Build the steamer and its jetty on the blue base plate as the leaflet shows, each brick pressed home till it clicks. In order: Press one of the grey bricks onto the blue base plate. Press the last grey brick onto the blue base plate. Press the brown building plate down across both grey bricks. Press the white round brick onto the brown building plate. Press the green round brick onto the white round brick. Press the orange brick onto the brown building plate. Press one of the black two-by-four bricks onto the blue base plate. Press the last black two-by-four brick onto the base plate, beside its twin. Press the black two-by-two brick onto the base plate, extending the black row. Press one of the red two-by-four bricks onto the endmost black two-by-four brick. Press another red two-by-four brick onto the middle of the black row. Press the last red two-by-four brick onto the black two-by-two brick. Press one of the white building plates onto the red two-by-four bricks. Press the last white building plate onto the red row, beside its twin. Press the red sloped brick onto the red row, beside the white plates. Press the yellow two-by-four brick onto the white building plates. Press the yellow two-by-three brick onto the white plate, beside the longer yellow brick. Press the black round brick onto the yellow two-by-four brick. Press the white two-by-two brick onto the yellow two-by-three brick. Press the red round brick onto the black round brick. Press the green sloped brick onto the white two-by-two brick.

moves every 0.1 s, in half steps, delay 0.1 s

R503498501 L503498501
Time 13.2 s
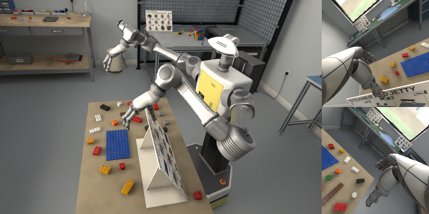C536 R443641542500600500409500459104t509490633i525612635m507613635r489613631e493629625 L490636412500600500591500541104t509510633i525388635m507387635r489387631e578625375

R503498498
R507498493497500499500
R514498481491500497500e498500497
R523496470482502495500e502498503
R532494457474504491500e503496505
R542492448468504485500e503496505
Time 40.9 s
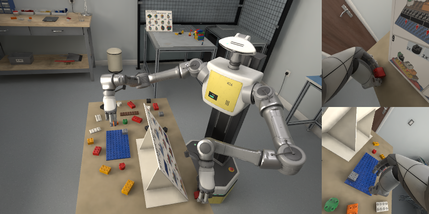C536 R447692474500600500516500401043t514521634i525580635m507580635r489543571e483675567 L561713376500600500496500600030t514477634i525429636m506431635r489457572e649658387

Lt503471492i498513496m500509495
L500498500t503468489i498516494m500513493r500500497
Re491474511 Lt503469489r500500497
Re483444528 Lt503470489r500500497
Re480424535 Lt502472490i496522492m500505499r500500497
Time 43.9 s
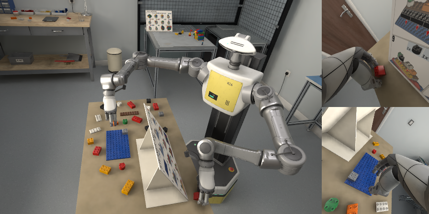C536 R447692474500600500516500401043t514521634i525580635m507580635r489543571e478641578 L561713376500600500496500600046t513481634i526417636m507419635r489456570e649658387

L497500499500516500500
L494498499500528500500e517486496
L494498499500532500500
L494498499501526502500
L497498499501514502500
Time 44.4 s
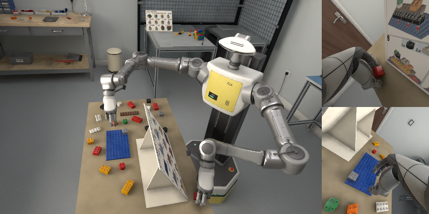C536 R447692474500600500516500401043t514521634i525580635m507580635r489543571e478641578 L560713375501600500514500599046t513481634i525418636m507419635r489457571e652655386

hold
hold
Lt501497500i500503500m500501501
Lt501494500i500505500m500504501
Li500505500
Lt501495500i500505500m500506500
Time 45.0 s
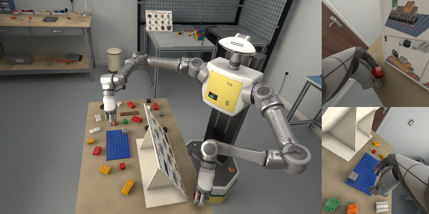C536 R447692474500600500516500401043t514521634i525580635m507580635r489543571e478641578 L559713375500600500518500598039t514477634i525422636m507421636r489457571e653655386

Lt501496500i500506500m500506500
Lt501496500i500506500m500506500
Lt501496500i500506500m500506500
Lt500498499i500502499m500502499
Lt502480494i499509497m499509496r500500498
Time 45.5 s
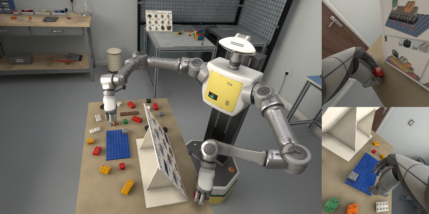C536 R447692474500600500516500401043t514521634i525580635m507580635r489543571e478641578 L559713375500600500518500598029t515473635i526429636m507428636r489457571e653655386

Lt504464486i498516494m499516492r500500497
Lt505456480i497522492m499520490r500500497
Lt505458481r500500497
Lt505458481m499521491r500500497
Lt505459481r500500497
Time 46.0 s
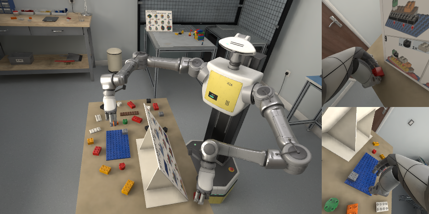C536 R447692474500600500516500401043t514521634i525580635m507580635r489543571e478641578 L559713375500600500518500598025t515470634i526429635m507429635r489457567e653655386

Lt505459481r500500497
Lt505459481m498521490r500499497
L503500501t505459481r500499497
Lt505459481
Lt505459481r500499498
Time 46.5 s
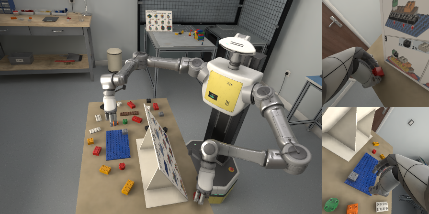C536 R447692474500600500516500401043t514521634i525580635m507580635r489543571e478641578 L559713375500600500518500598025t515470634i526429635m507429635r489455562e653655386

Lt505459481
Lt505459481r500499499
L503494501t505459481r500498499
L503484501t505459481
L505468504500504500500t505459481
L511452512500510500500t505459481
L516442520500516500500t505459481
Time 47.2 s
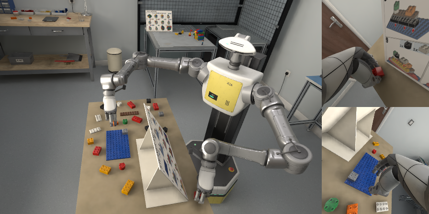C536 R447692474500600500516500401043t514521634i525580635m507580635r489543571e478641578 L560709376500600500520500598025t515470634i526429635m507429635r489453560e654652386

L521436527500520500500t505459481
L523436530500522500500t505459481
L523446528500520500500t505459481e531460499
L520460523500516500500t505459481e521470498
L512478514t505459481
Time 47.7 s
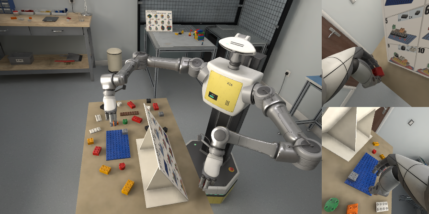C536 R447692474500600500516500401043t514521634i525580635m507580635r489543571e478641578 L565694382500600499536501593025t515470634i526429635m507429635r489453560e663643385

Lt505459481
Lt505459481
Lt505459481
Lt505459481 B499500501
Lt505459481 B495496505
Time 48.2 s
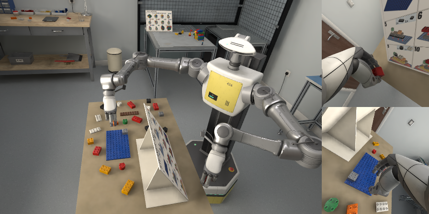C536 R447692474500600500516500401043t514521634i525580635m507580635r489543571e478641578 L566693383500600500538500593025t515470634i526429635m507429635r489453560e663643386

Lt505459481 B489490511
Lt505459481 B482482519
Lt505459482 B475475525
Lt505459482 B469468531
Lt505459481 B463462537
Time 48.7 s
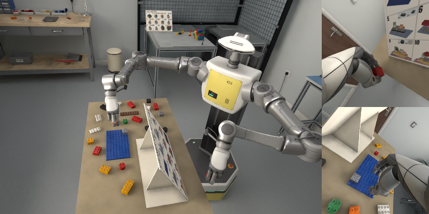C536 R452691475500600500522500402043t514521634i525580635m507580635r489543571e476641581 L575693391500600500532500595025t515470634i526429635m507429635r489453560e674643402

Lt505459481 B459458542
Lt505459481 B455454546
Lt505459481 B453450549
Lt504459481 B450447552
Lt504459481 B449446553
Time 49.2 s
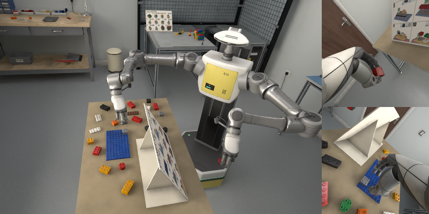C536 R462691479500600500537500407043t514521634i525580635m507580635r489543571e469641588 L597693416500600500517500599025t515470634i526429635m507429635r489453560e694643445

Lt504459481 B450447552
Lt504459481 B451448551
Lt504459481 B453451549
Lt504459481 B456454546
Lt504459482 B460459541
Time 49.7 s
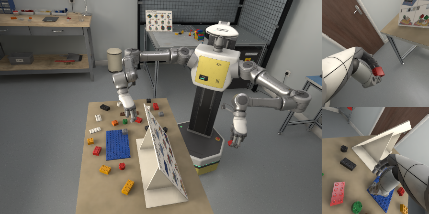C536 R472692486500600500553500415043t514521634i525580635m507580635r489543571e460641594 L617693449500600500499500600025t515470634i526429635m507429635r489453560e707643493

Lt504459482 B464464536
Lt504459481 B470470530
Lt504459481 B477476524
Lt504459481 B483483517
Lt504459482 B490491510
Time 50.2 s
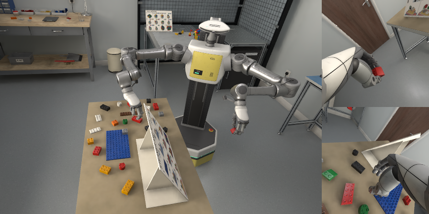C536 R478691491500600500562500422043t514521634i525580635m507580635r489543571e455641596 L626692470500600500488501599025t515470634i526429635m507429635r489453560e710643521

Lt504459482 B496496504
Lt504459482 B499497502
Lt504459481 B497494505
Lt504459481 B495489508
Lt504459482 B493485511
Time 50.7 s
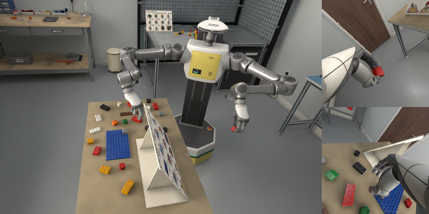C536 R479692491500600500564500423043t514521634i525580635m507580635r489543571e453641597 L628693473500600500485500599025t515470634i526429635m507429635r489453560e710643526

Lt504459482 B492481514
Lt504459482 B490477518
Lt504459482 B488473521
Lt504459482 B486469524
Lt504459482 B485465526
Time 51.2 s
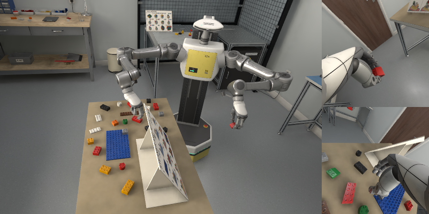C536 R479692492500600500568500427043t514521634i525580635m507580635r489543571e445641595 L628693483500600500480500598025t515470634i526429635m507429635r489453560e707643541

Lt504459482 B483462529
Lt504459482 B482459532
Lt504459482 B480455534
Lt504459482 B479452536
Lt504459482 B478449539
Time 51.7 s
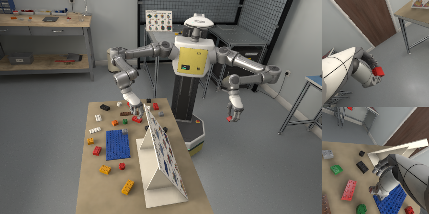C536 R477692492500600500576500435043t514521634i525580635m507580635r489543571e432641591 L627693500500600500469500595025t515470634i526429635m507429635r489453560e698643568

Lt504459482 B477446541
Lt504459482 B476443543
Lt504459482 B475440545
Lt504459482 B474438547
Lt504459482 B472435549
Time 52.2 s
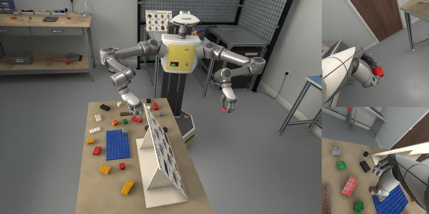C536 R476691493500600500585500447043t514521634i525580635m507580635r489543571e416641583 L622693523500600500455500589025t515470634i526429635m507429635r489453560e682643601

Lt504459482 B472433551
Lt504459482 B472432552
Lt504459482 B471431552
Lt504459482 B470429554
Lt504459482 B470428555
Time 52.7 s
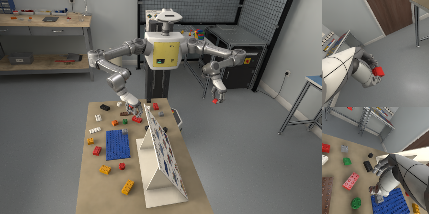C536 R474692493500600500593500464043t514521634i525580635m507580635r489543571e398641571 L612693549500600500439500579025t515470634i526429635m507429635r489453560e657643638

Lt504459482 B470427555
Lt504459482 B470426555
Lt504459482 B469425556
Lt504459482 B469425557
Lt504459482 B469426556
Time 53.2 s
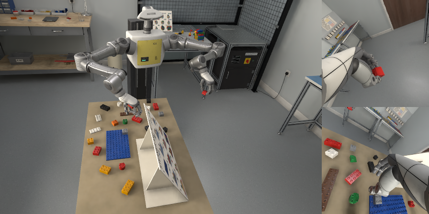C536 R472692493500600500599500483043t514521634i525580635m507580635r489543571e382641554 L596693575500600500425500566025t515470634i526429635m507429635r489453560e622643671

Lt504459482 B470426556
Lt504459482 B470426556
Lt504459482 B470426556
Lt504459482 B470428555
Lt504459482 B471430553
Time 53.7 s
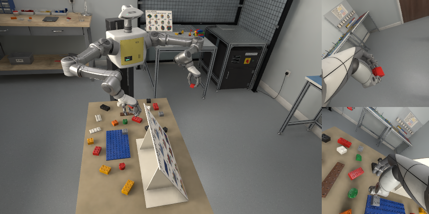C536 R470692492500600500600500503043t514521634i525580635m507580635r489543571e370641535 L575693598500600500413500549025t515470634i526429635m507429635r489453560e582643697

Lt504459482 B471431552
Lt504459482 B471432551
Lt504459482 B472434550
Lt504459482 B473436549
Lt504459482 B474438547
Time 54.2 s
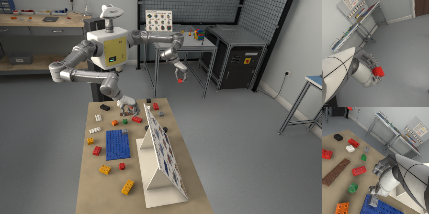C536 R468691492500600500598500521043t514521634i525580635m507580635r489543571e362641515 L552693615500600500406500533025t515470634i526429635m507429635r489453560e541643713

Lt504459482 B475441545
Lt504459482 B476444543
Lt504459482 B477447541
Lt504459482 B478449538
Lt504459482 B480452536
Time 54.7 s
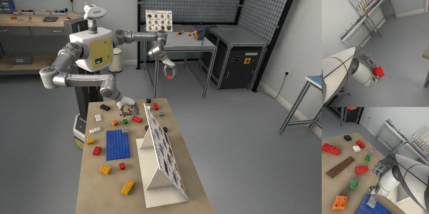C536 R467692491500600500593500536043t514521634i525580635m507580635r489543571e359641498 L531693625500600500402500518025t515470634i526429635m507429635r489453560e506643721

Lt504459482i497523492 B481456534
Lt504459482 B482460531
Lt504459482 B483463528
Lt504459481 B485466526
Lt504459481 B487470523
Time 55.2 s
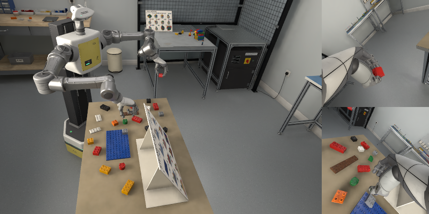C536 R466692490500600500589500546043t514521634i525580635m507580635r489543571e358641485 L514693631500600500400500506025t515470634i527430635m508429635r489453560e479643723

Lt504459481 B489474520
Lt504459481 B490478517
Lt504459481 B492482514
Lt504459481 B493486511
Lt504459481 B495490508
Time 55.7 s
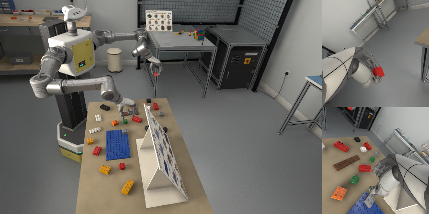C536 R465692489500600500585500552043t514521634i525580635m507580635r489543571e358641479 L505693633500600500400500500025t515470634i527430635m508429635r489453560e466643723

Lt504459481 B497494504
Lt504459481
Lt504459481
Lt504459481
Lt505459481
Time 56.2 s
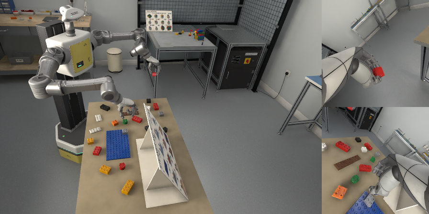C536 R465692489500600500585500553043t514521634i525580635m507580635r489543571e358641478 L503693633500600500400500499025t515470634i527430635m508429635r489453560e464643722

Lt505459481
Lt505459481
Lt505459481
Lt505459481i495523491
Lt505459481
Lt505459481
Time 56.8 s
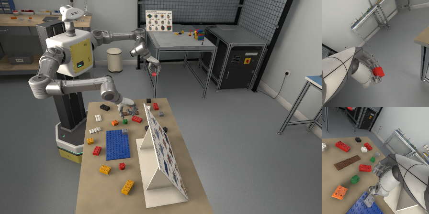C536 R465692489500600500585500553043t514521634i525580635m507580635r489543571e358641478 L503693633500600500400500499025t515470634i526429635m508429635r489453560e464643722

Lt505459482
R508494509500512500500 Lt505459482
R519488518500526500500 Lt505459482
R531488528500536500500 Lt505459482
R534492530499540498500 Lt505459482
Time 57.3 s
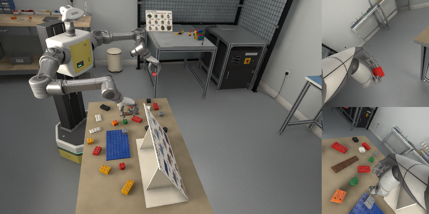C536 R468690491500600500591500543043t514521634i525580635m507580635r489543571e359640478 L503693633500600500400500499025t515470634i526429635m507429635r489453560e464643722

R538498532499542498500 Lt505459482
R538502532499540498500 Lt505459482
R538502532499540498500 Lt505459482
R537504530499540498500 Lt505459482
R538504532499540498500 Lt505459482
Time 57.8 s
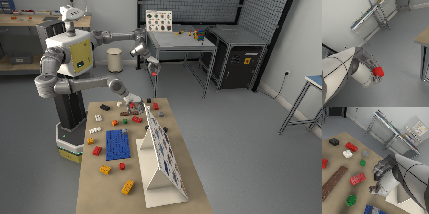C536 R478691499500600500600500508043t514521634i525580635m507580635r489543571e367642480 L503693633500600500400500499025t515470634i526429635m507429635r489453560e464643722

R538504532499540498500 Lt505459482
R538506532499542498500 Lt505459482
R538508532500542500500 Lt505459482
R538508532500540500500e563514533 Lt505459482
R538506532497540499500e563512537 Lt505459482
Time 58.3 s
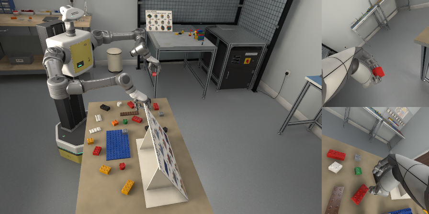C536 R488693507500600501596501472043t514521634i525580635m507580635r489543571e380646486 L503693633500600500400500499025t515470634i526429635m507429635r489453560e464643722

R537506530497540499500e566512540 Lt504459482
R537508530499540498500e562514543 Lt504459482
R537510530500540500500 Lt504459482
R537508530498540501500 Lt504459482
R536510532498540501500 Lt504459482
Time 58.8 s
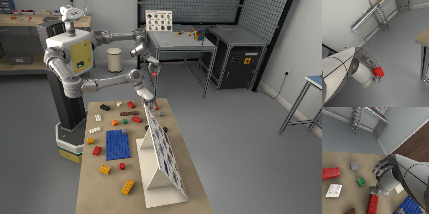C536 R498695514500600501580501440043t514521634i525580635m507580635r489543571e395649497 L503693633500600500400500499025t515470634i526429635m507429635r489453560e464643722

R536510532497540499500 Lt504459482
R536510532499540498500 Lt504459482
R534512530499540498500 Lt504459482
R536512529498540501500 Lt504459482
R536514529498538501500 Lt504459482
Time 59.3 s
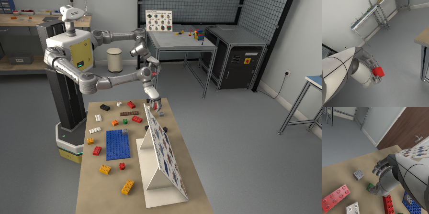C536 R508698522500600501554500416043t514521634i525580635m507580635r489543571e411652514 L503693634500600500400500499025t515470634i526429635m507429635r489453560e464643722

R532518527498538501500 Lt504459482
R527520523499538498500 Lt504459482
R514516514499528498500 Lt504459482
R504506507 Lt504459482
Lt504459482
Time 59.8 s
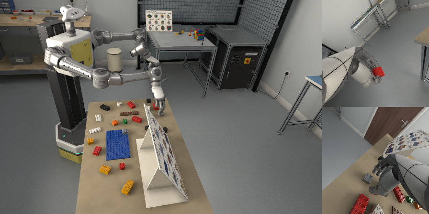C536 R515703527500600501527501404043t514521634i525580635m507580635r489543571e420654531 L504693634500600500400500499025t515470634i526429635m507429635r489453560e464643722

Lt504459482m498521491
Lt504459482
Lt504459482
R496498498 Lt504459482m500520491
R492498496 Lt504459482
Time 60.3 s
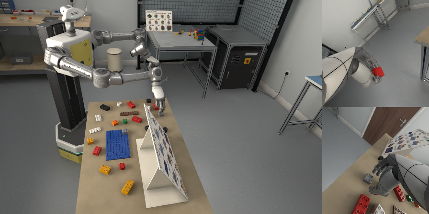C536 R516703527500600500527500404043t514521634i525580635m507580635r489543571e420654531 L503693634500600500400500499025t515470634i525429635m506429635r489453560e464643723

Lt504459482
Lt504459482
Lt504459482
R497498499 Lt504459482
Lt504459482
R502504492 Lt504459482
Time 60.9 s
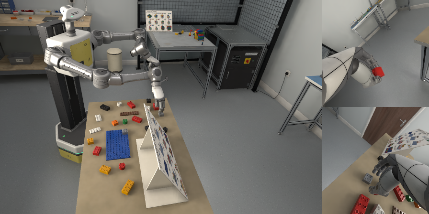C536 R515703527500600500527500404043t514521634i525580635m507580635r489543571e420654530 L503693634500600500400500499025t515470634i526429635m507429635r489453560e464643723

R510514486 Lt504459482
R512520485e512500525 Lt504459482
R508522490t500501500m500499500e510504522 Lt503459482
R501522494t501505500i500496500m500496500 Lt503459482
R498524497m500495500 Lt503459482
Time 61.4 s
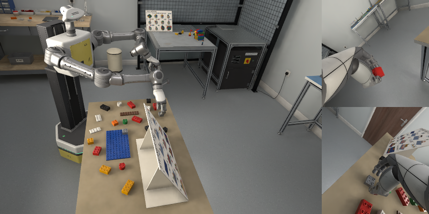C536 R518708524500600500527500404041t514522634i525579635m507579635r489543571e421655533 L504693634500600500400500499025t515470634i526429635m507429635r489453560e464643723

R496520498t501505500i500496500m500495500 Lt503459482
R496514501t501504500i500496500m500495500 Lt503459482
R496508501t501504500i500496500m500495500 Lt503459482
Rt501504500i500496500m500495500 Lt503459482
Rt500499500i500496500m500501500 Lt503459482
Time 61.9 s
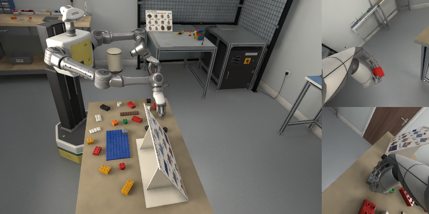C536 R518711524500600500527500404029t515527634i526573636m507573636r489543571e421657534 L503693634500600500400500499025t515470634i526429635m507429635r489453560e464643723

R497502499t501512497i499495499m500494498 Lt503459482
Rt503529490i498487496m500486494r500501497 Lt503459482
Rt505543481i497481493m499479491r500500497 Lt503459482
Rt505543481i498480493m499480491r500500497 Lt503459482
Rt505542481i498480493m499479491r500500497 Lt503459482
Rt505542481r500500497 Lt503459482
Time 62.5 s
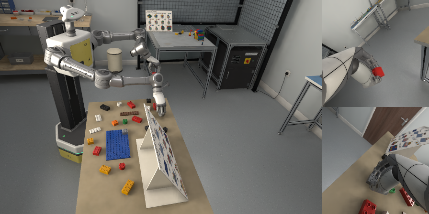C536 R518712524500600500527500404025t515530634i525571635m507571635r489543567e421657534 L503693634500600500400500499025t515470634i526429635m507429635r489453560e464643723

R494486499t505542481r500500497 Lt503459482
R494470499t505542481r500501497 Lt503459482
R479460487t505542481r500501497 Lt503459482
R457458471t505542481r500501497 Lt503459482
R437466449t505542481r500501498 Lt503459482
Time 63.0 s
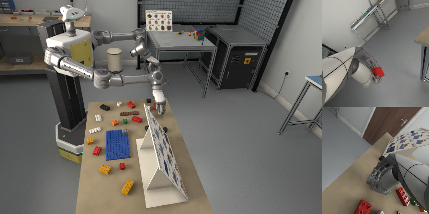C536 R514705522500600500527500404025t515530634i525571635m507571635r489545562e418655527 L504693634500600500400500499025t515470634i526429635m507429635r489453560e464643722

R427474431t505542481e447490410 Lt503459482
R427480419t505542481r500502499 Lt503459482
R428484414t505542481 Lt503459482
R429488412t505542481 Lt503459482
R431492411501502502500t505542481 Lt503459482
